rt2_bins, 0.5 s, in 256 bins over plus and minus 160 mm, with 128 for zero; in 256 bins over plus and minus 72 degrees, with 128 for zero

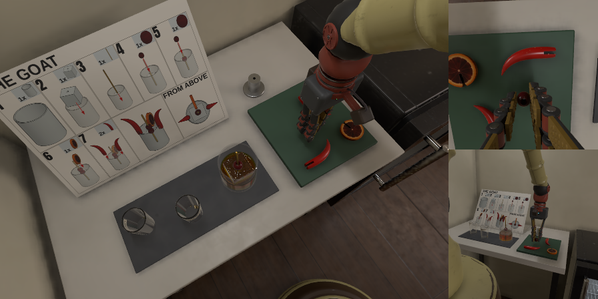R 626 52 48, -1 0 -100, -29 96 0, 18. Camera 366 274 610, 41 -3 -91, -21 -97 -7

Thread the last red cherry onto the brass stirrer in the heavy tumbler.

0 111 190 182 128 128 128 223
